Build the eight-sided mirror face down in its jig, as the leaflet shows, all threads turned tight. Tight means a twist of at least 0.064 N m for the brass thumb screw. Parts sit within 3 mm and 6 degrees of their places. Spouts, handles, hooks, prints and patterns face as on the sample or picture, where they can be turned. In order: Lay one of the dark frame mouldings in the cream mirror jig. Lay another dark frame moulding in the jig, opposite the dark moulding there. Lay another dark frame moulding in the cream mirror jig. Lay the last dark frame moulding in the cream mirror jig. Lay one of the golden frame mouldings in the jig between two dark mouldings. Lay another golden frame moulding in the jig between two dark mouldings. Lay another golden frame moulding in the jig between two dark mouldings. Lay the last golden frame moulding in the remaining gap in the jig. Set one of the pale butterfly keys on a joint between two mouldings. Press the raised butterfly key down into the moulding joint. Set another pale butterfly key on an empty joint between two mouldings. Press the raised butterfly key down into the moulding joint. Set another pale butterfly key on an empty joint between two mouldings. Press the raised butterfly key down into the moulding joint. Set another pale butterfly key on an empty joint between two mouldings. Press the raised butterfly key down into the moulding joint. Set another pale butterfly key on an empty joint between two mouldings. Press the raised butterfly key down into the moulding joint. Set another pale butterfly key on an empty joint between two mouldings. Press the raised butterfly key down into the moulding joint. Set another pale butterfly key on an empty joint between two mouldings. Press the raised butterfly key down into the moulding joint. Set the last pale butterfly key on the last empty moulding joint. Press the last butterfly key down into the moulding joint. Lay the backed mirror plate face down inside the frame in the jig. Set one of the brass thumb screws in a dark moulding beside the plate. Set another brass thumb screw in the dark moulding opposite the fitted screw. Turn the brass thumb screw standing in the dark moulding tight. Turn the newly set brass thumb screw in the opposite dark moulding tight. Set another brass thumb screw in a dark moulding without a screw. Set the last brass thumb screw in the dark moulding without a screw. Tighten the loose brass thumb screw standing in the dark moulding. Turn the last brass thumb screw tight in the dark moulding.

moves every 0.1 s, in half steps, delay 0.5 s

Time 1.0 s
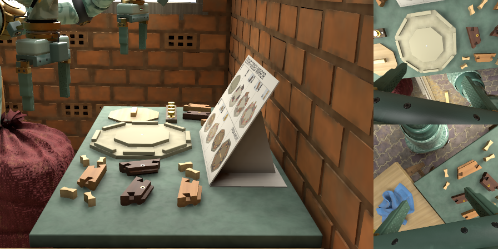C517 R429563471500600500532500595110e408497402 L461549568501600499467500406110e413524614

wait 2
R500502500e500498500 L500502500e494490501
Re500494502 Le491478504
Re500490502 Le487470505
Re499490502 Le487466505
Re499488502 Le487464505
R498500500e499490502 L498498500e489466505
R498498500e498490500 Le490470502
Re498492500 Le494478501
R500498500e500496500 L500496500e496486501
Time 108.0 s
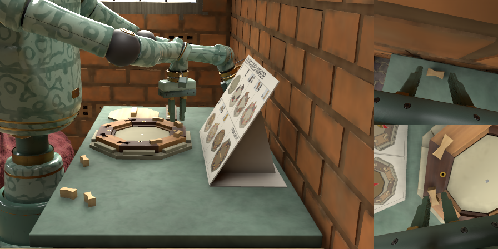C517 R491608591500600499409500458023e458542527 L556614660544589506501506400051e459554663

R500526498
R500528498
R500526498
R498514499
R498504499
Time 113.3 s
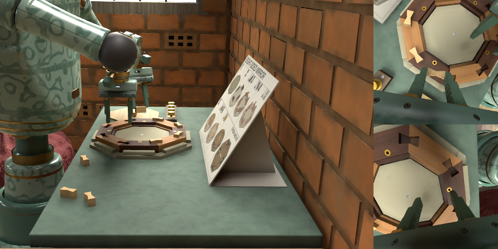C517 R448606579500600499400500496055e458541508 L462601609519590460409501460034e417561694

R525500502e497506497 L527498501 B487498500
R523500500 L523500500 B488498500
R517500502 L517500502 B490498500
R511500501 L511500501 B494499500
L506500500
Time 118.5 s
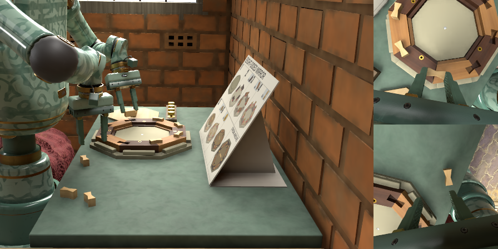C517 R435610535500600501418500443054e429539464 L453604606525589463410506456034e406565690

R496500389498464499500
R496500396500464500500
R496502406500464500500
R497502424498468500500
R498502445498474500500
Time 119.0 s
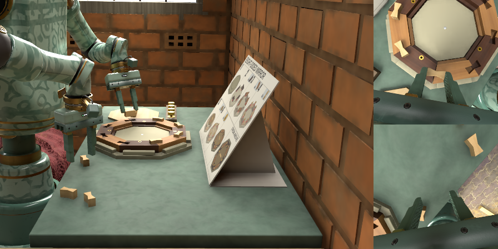C517 R434610506500600500440500420054e404529444 L453604606525589463410506456034e406565690

R498500469500486500500 L500498500500500498500
R499500490500494500500
hold
hold
hold
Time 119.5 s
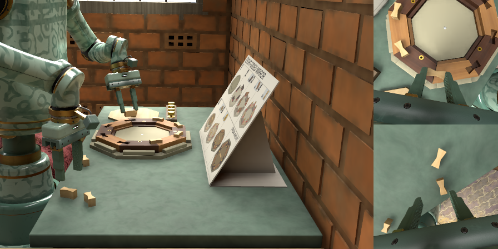C517 R433610483500600500466500406054e386522438 L453604606525590463410506456034e406565690

hold
hold
R499500502
hold
hold
hold
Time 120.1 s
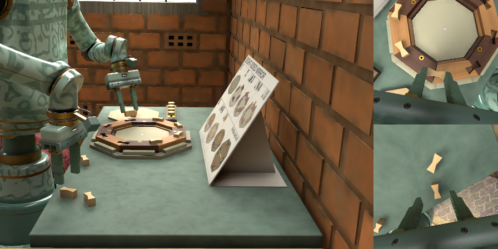C517 R433610482500600500468500405054e385521438 L453603606525589463410507456034e406565690

L499512502
L499522502500500502500
L500522502
L500516502
L500512500
L498512500
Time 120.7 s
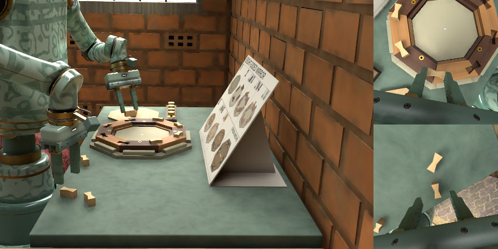C517 R433610482500600500468500405054e385521438 L453604606525589463410507456034e405565690

L498512500
hold
hold
L500506500
L500502500
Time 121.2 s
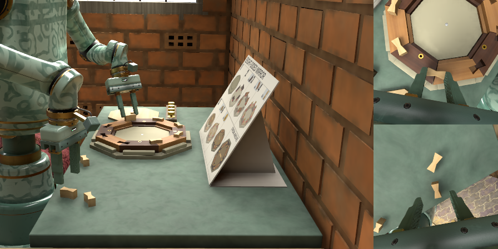C517 R432610482500600500468500405054e385521438 L453608606525589462410507456034e404566690

hold
L502502501
hold
L502504501
L500506500
L500508500
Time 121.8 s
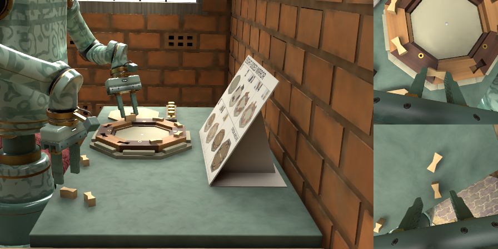C517 R433610482500600500468500405054e385522438 L453608606525589463410506456034e404566690

hold
L500510500
hold
hold
L500508500502500500513
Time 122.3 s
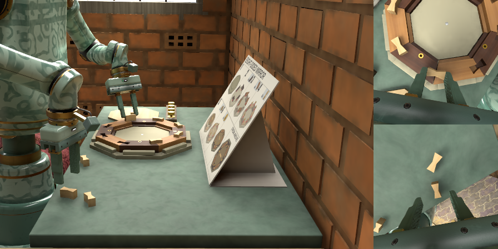C517 R432610482500600500468500405054e385521438 L453608606525589462410506456034e404565691

hold
L500506500
R500498500 L500496500
hold
L500492502500500502500
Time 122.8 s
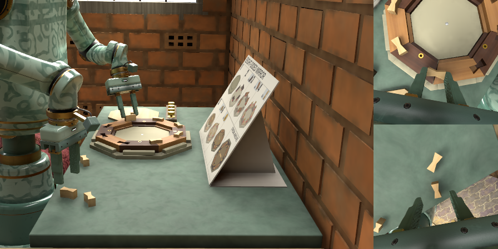C517 R432610482500600500468500405054e385522438 L453608607525589462410507456036e404566691

L500490500507500504500
L500488500515500509500
L500490498520500515500
L500490498528500520500
L500492498530502521500
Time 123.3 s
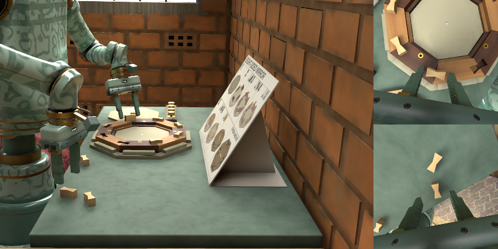C517 R433610482500600500468500405054e385521438 L453608607525590463410507456047e404566690

L500494498530502519500
L500496498527502518500
L502498500525502516500
L502498500515500511500
L500498500507500504500
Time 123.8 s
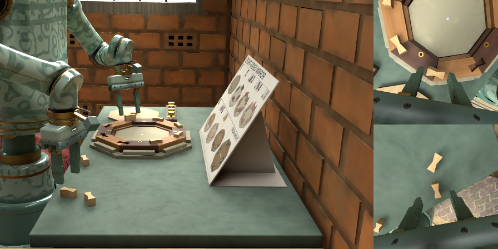C517 R433610482500600500468500405054e385521438 L453606606512598482409503458047e418568682

hold
hold
L500500500500526500509e493508498
L500500500500556500500
L498500500500582500500
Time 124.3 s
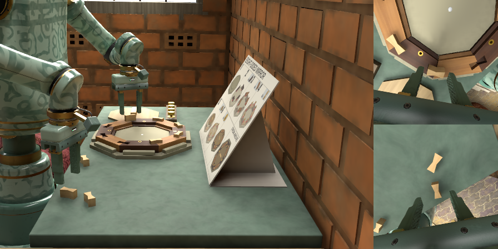C517 R433610482500600500468500405054e385521438 L453605606501600499409500459047e431565674

L498500499500592500500e493510496
L489498490500578500500
L481498482500554500500
L473498474500542500500
L468500471500540500500
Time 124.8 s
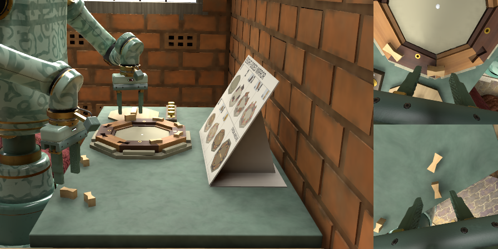C517 R433610482500600500468500405054e385521438 L453605606501600499400501493056e430566674

L471502474500538500500e496516478
L476506479500538500500
L484516487500536500500e493512489
L492524494500532500500e494506500
L498528499500520500500
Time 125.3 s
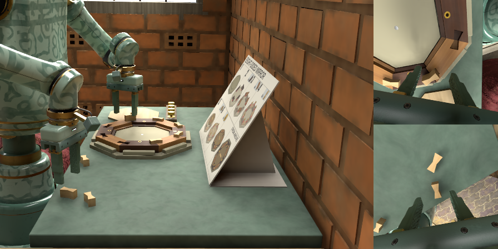C517 R433610482500600500468500405054e385522438 L448605601501600499411501545056e431569670

L498526500
L498522500
L500516500
L500508502
hold
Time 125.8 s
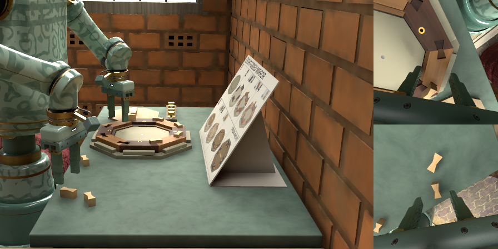C517 R433610482500600500468500405054e385522438 L444610598501600500428501569056e428572667

L500500500
hold
L500500500500500500460
L500498500500500500460
L500498500498498500460
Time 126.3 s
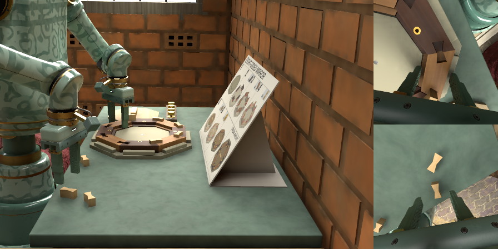C517 R433610482500600500468500405054e385522438 L444614598501600499428501569056e426574667

L500500500498498500490
L500500500500498500490
L500500500500500500490
hold
L500500502
L502500501
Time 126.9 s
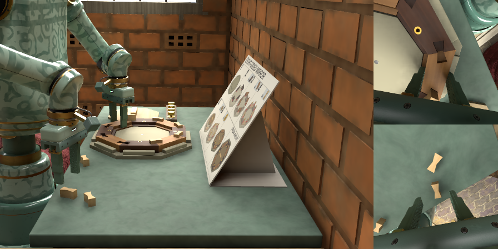C517 R433610482500600500468500405054e385522438 L444613598500600498427501569041e425574667

hold
hold
hold
L500498500500500500510
hold
